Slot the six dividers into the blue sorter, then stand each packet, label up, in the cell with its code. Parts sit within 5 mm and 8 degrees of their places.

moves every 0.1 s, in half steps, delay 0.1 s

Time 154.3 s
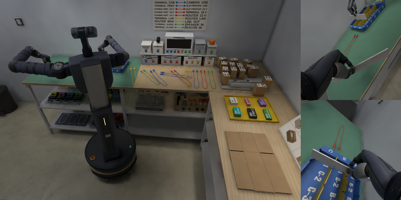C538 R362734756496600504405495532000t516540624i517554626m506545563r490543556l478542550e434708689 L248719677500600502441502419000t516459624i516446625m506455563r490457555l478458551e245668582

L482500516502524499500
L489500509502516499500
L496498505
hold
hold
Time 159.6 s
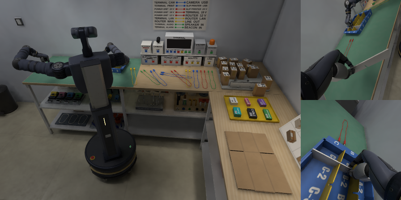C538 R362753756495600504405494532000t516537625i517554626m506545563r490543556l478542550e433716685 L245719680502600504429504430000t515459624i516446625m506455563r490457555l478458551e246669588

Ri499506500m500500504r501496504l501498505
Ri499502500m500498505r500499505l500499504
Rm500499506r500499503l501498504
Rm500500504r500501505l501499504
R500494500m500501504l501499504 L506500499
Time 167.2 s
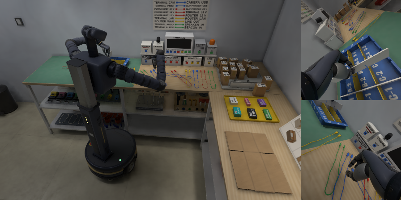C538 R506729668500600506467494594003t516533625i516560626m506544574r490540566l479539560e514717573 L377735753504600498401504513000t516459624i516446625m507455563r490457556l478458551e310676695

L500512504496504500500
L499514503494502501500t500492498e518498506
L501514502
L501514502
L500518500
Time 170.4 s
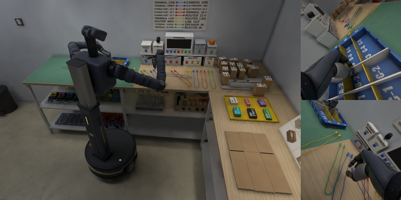C538 R506729668500600506467494594003t516533625i516560626m506544574r490540566l479539560e514717573 L377752753505600499401505515000t515460625i516446626m506455563r490457555l478458551e313682696

Lt500502500i500498500
Lt500503500i499497500
Lt500504500i499496500
Lt500505500i499496500m500502503r500502504l500502504
Lm500501504l500501503
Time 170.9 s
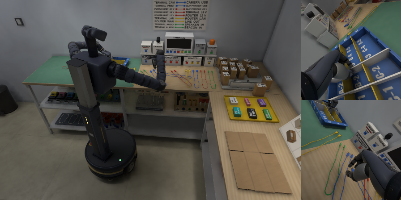C538 R506729668500600506467494594003t516533625i516560626m506544574r490540566l479539560e514717573 L377753753505600499401505516001t515465625i516441625m507455564r490457556l478459551e313683696

Lm500501507r500502507l501502505
Lm500500506r500500504
Lr500500502l500500502
L500492500m500500502r500500502l500500502
L502484499m500500502l501501502
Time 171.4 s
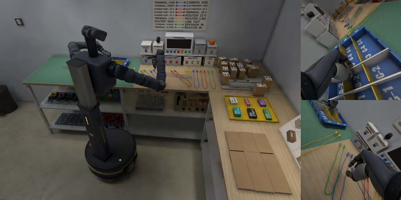C538 R506729668500600506467494594003t516533625i516560626m506544574r490540566l479539560e514717573 L377752753505600499401505516003t515467625i516440625m507456572r490459563l478460557e313682696

L501466495m500500502r500500502l501501503
L501452490m500500502r500500502e485472495
L503446475
L508444455
L509450438
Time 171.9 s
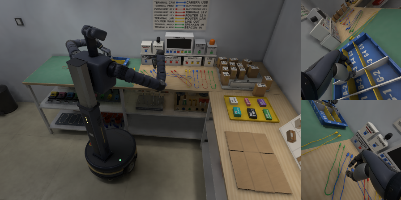C538 R506729668500600506467495594003t516533625i516560626m506544574r490540566l479539560e514717573 L378741748505600500401505515003t515467625i516440625m507457574r490459566l479461559e307676693

L513454429
L514458426
L512460432
L508470448
L505482466
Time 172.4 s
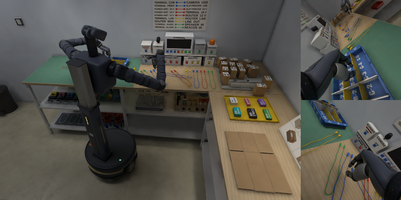C538 R506729668500600506467494594003t516533625i516560626m506544574r490540566l479539560e514717573 L381730730505600500401505515003t515467625i516440625m507457574r490459566l479461559e296674686

L502492485
hold
hold
hold
B500500498
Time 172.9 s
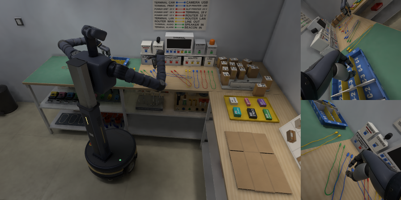C538 R506729668500600506467494594003t516533625i516560626m506544574r490540566l479539560e514717573 L382729728505600499401505515003t515467625i516440625m507457574r490459566l479461559e296674686

B500500492
B500500483
B500500473
R503500498 L504498500 B500500464
B500500456
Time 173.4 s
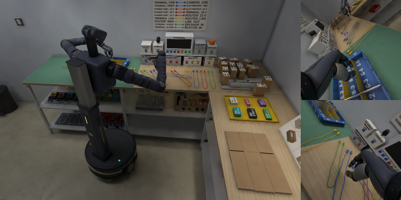C538 R512729659500600506474495596003t516533625i516560626m506544574r490540566l479539560e514717563 L393729728505600499403505523003t515467625i516440625m507457574r490459566l479461559e304674692

L503500498 B500500449
R501500497 B500500442
B500500436
L502498499 B500500430
B500500425
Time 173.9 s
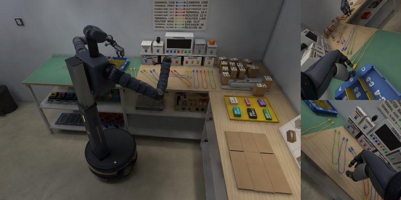C538 R528729629502600506495495600003t516533625i516560626m506544574r490540566l479539560e508717535 L426729723504600498410505543003t515467625i516440625m507457574r490459566l479461559e331674707

B500500421
B500500419
R499500498 B500500417
B500500416
B500500416
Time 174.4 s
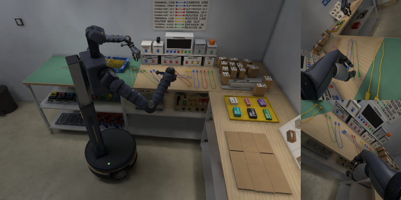C538 R537729584503600505525494597003t516533625i516560626m506544574r490540566l479539560e490717501 L468729704504600497427505568003t515467625i516440625m507457574r490459566l479461559e373674717

B500500418
B500500420
B500500423
B500500426
B500500431
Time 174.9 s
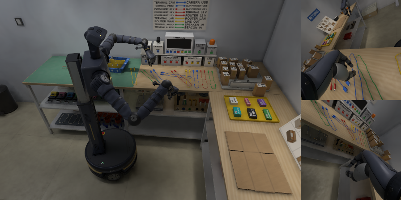C538 R533729540504600504552494585003t516533625i516560626m506544574r490540566l479539560e463717474 L501729675502600496450505586003t515467625i516440625m507457574r490459566l479461559e414674715

B500500438
B500500445
B500500452
R499500503 B500500459
L498500501 B500500468
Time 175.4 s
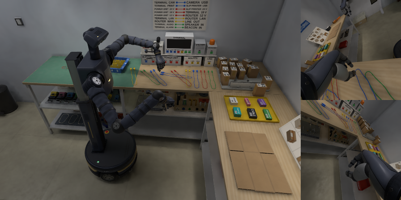C538 R522729512505600503568494573003t516533625i516560626m506544574r490540566l479539560e442717461 L518729650502600496468505595003t515467625i516440625m507457574r490459566l479461559e441674707

R501500502 B500500477
R501498502 L499500503 B500500486
R502498503 L499500505
B505500500
B512500501
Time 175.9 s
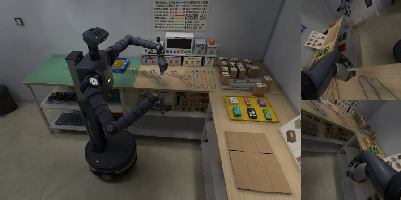C538 R520729506505600503571494570003t516533625i516560626m506544574r490540566l479539560e437717458 L522729644502600495472505596003t515467625i516440625m507457574r490459566l479461560e447674704

B520500500
B528500500
B536500500
B543500500
B550500500
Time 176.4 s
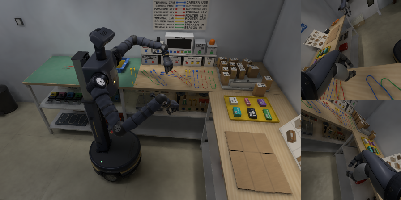C538 R536729504505600503571494570003t516533625i516560626m506544574r490540566l479539560e453717456 L538729642502600495472505596003t515467625i516440625m507457574r490459566l479461560e463674702

B555500500
B560500500
B565500500
B569500500
B571500500
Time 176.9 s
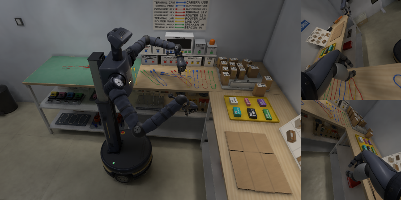C538 R568729500505600503571494570003t516533625i516560626m506544574r490540566l479539560e485717452 L570729638502600495472505596003t515467625i516440625m507457574r490459566l479461560e495674698

B572500500
B572500500
B572500500
B571500500
B570500500
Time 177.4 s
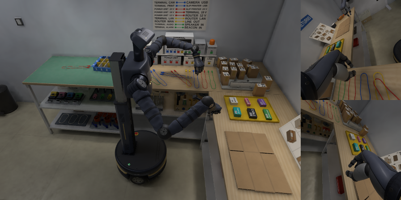C538 R606729495505600503571494570003t516533625i516560626m506544574r490540566l479539560e523717447 L608729633502600495472505596003t515467625i516440625m507457574r490459566l479461560e533674693

B566500500
B562500499
B557500499
B552500500
B545500500
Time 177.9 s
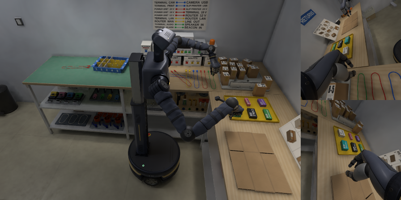C538 R639729491505600503571495570003t516533625i516560626m506544574r490540566l479539560e555717443 L640729629501600495472505596003t515467625i516440625m507457574r490459566l479461560e565674689

B538500500
B531500500
B524500500
B515500500
B507500499
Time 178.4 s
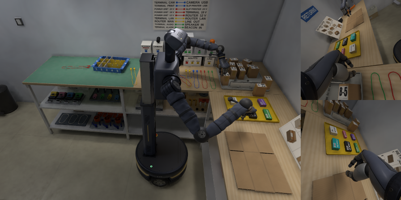C538 R654729489505600503571495570003t516533625i516560626m506544574r490540566l479539560e570717441 L656729627501600495472505596003t515467625i516440625m507457574r490459566l479461560e580674687

B502500492
B500500478
L498500497 B499500467
R500502496 L501500495 B499500469
B500500484
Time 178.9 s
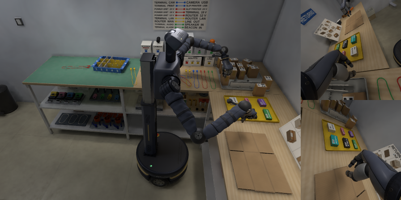C538 R648729478505600502576494564003t516533625i516560626m506544574r490540566l479539560e561717437 L660729616501600495480505598003t515467625i516440625m507457574r490459566l479461560e590674682

R499498503
L500500507500500500500
hold
hold
hold
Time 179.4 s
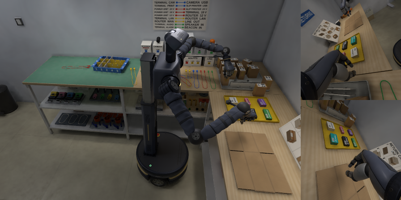C538 R647729478505600502577494564003t516533625i516560626m506544574r490540566l479539560e561717437 L661729616501600496480505598003t515467625i516440625m507457574r490459566l479461560e591674681

hold
hold
hold
L503500501500494500500
L507500500501488502500
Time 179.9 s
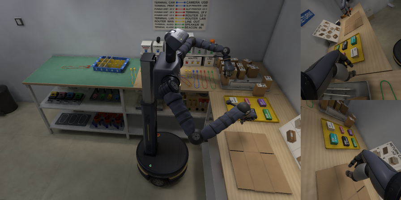C538 R647729478505600502577494564003t516533625i516560626m506544574r490540566l479539560e561717437 L661729616501600496479505598003t515467625i516440625m507457574r490459566l479461560e591674681

L514502503501478502500
L519502505501470502500
L520502506499466503500
L523502507500464504500
L523504507500464504500
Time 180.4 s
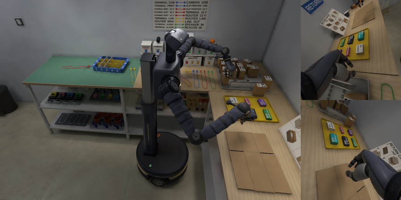C538 R647729478505600502577494564003t516533625i516560626m506544574r490540566l479539560e561717437 L666729617499600496454503589003t515467625i516440625m507457574r490459566l479461560e590673682

L525504506499464503500
L523502507499462503500
L523502507499462503500
L523502507499462503500
L524502504499464503500e509490495
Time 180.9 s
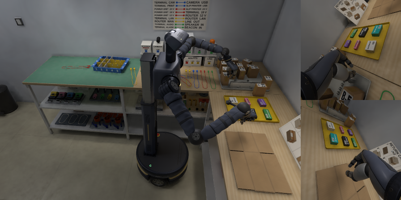C538 R647729478505600502577494564003t516533625i516560626m506544574r490540566l479539560e561717437 L672730619497600495426502568003t515467625i516440625m507457574r490459566l479461560e591673682

L524502504500464504500e509484492
L523502507499462503500e511486491
L523502507499462503500e507498496
L523502507499462503500e512496493
L523506507499462503500
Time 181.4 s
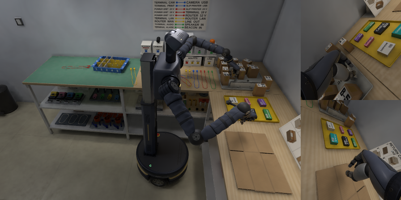C538 R647729478506600502577494564003t516533625i516560626m506544574r490540566l479539560e561716437 L678731620496600493408499539003t515467625i516440625m507457574r490459566l479461560e594671680

L523504507499464503500
L523502507497464502500
L523502507497462502500
L523502507497462502500
L523502507498462501500
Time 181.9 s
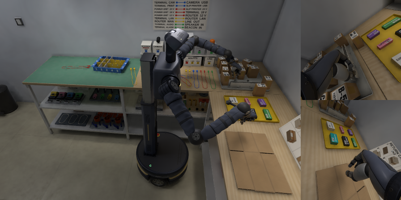C538 R647729478505600502577494564003t516533625i516560626m506544574r490540566l479539560e561716437 L685732622497599489400497506003t515467625i516440625m507457574r490459566l479461560e598670677

L523502507498464501500
L522502505497466502500e520492483
L514502503498478501500e515490486
hold
hold
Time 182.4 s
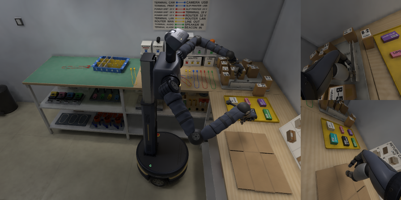C538 R647729478505600502577495564003t516533625i516560626m506544574r490540566l479539560e561717437 L689732623499599487402496483003t515467625i516440625m507457574r490459566l479461560e601668673

hold
L508502502498484501500
L518504506497470502500
L522504505497464502500
L523502507498462501500
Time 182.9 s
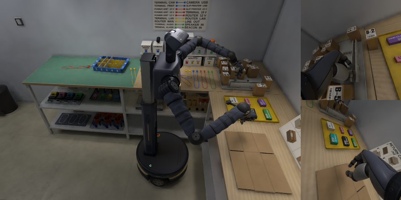C538 R647729478505600502577494564003t516533625i516560626m506544574r490540566l479539560e561717437 L692733624500599485406495466003t515467625i516440625m507457574r490459566l479461560e604668671

L523502507497462499500
L523502507496462500500
L522504505496462500500
L522504505497464499500e525494471
L522504505497464499500e523496472
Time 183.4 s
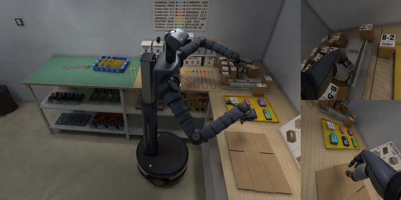C538 R647729478505600502577494564003t516533625i516560626m506544574r490540566l479539560e561717437 L698734626506598482423493436003t515467625i516440625m507457574r490459566l479461560e611668664

L522502505497464499500e523496469
L520502506497462499500
L521502508497462499500
L523502507496464498500
L522504505496464498500
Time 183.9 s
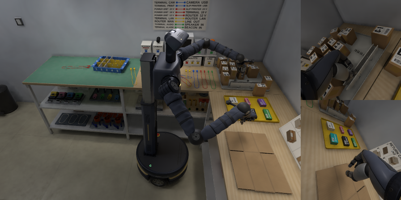C538 R647729478505600502577494564003t516533625i516560626m506544574r490540566l479539560e561717437 L705734628513597482449491414003t515467625i516440625m507457574r490459566l479461560e617668656

L522504505497462499500
L522502505499462498500
L522502505498464497500
L520504506498464497500
L520502506498464497500e524504450
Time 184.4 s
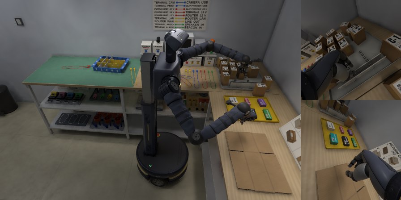C538 R647729478505600502577494564003t516533625i516560626m506544574r490540566l479539560e561717437 L711735629521597485481489403003t515467625i516440625m507457574r490459566l479461560e623671645

L519502505499468498500e523506449
L515500502499476498500
L508502502499484498500
L504502502499492498500
hold
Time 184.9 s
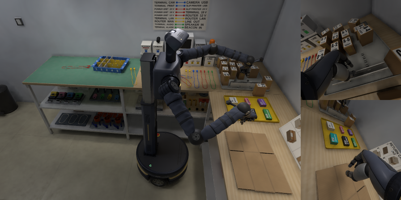C538 R647729478505600502577494564003t516533625i516560626m506544574r490540566l479539560e561716437 L714736630525596488500488401003t515467625i516440625m507457574r490459566l479461560e627673637

hold
L500498500
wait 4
L500514500
L501530502
L499550503
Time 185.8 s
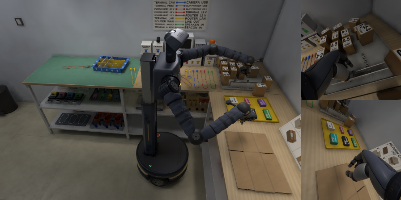C538 R647729478505600502577494564003t516533625i516560626m506544574r490540566l479539560e561716437 L714739630525596488500488401003t515467625i516440625m507457574r490459566l479461560e627674636

L500562504
L499558503
L498546501
L500530500
L500516500
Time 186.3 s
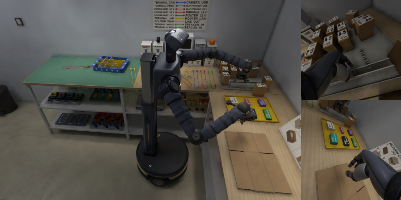C538 R647729478505600502577494564003t516533625i516560626m506544574r490540566l479539560e561716437 L714752631525596488500488401003t515467625i516440625m507457574r490459566l479461560e628682634

L500506500
hold
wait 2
L499500498t500494500i501505500
L500500496
L500500496t500494500i501505500
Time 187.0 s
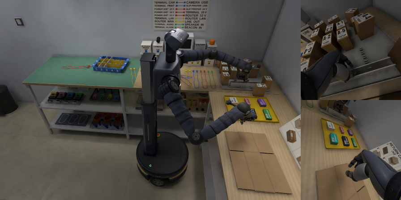C538 R647729478505600502577494564003t516533625i516560626m506544574r490540566l479539560e561716437 L714753631525596488500488401000t515464625i516442626m507457574r490459566l479461560e628682634

Lt500494500i501505500
Li501505500
Lt500495498i500504498
Lt501491496i501508496m500500497r500500497l500500498
Lt501490496i501508496l501500497
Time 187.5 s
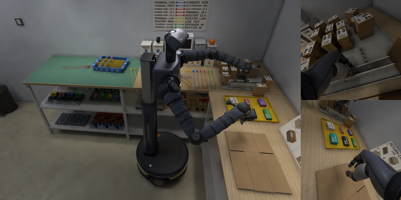C538 R647729478505600502577494564003t516533625i516560626m506544574r490540566l479539560e561716437 L714753630525596488500488401000t515461625i516447626m507457574r490459566l479461559e628682634

L500500500t501487496i502510496m500500497r500500497
L500494500m500500497r500500497l501499497
L499486498t501489497m500500497
L500474500m500500497r500500497l500500498
L500452500m500500497r500500497l500500498e501468506
